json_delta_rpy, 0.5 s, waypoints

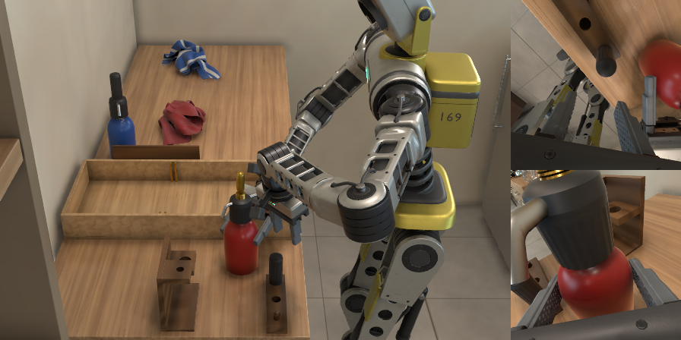R 384 175 94, 40 84 -36, 90 -43 0, 79. L 275 238 152, -13 -17 -98, 72 -69 2, 48. Base. Camera 241 1470 1070, 7 -85 -52, -100 -9 0

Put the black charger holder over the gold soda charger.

{"right": {"position": {"x": -0.3, "y": -0.3, "z": 0.7}, "rotation": {"roll": 0.0, "pitch": -0.1, "yaw": -0.1}, "grip": 0.64}, "left": {"position": {"x": 19.8, "y": 10.0, "z": -32.5}, "rotation": {"roll": 9.5, "pitch": -7.7, "yaw": 3.1}}, "base": {"forward": -0.2, "left": 0.0, "turn_left": 0.0}}
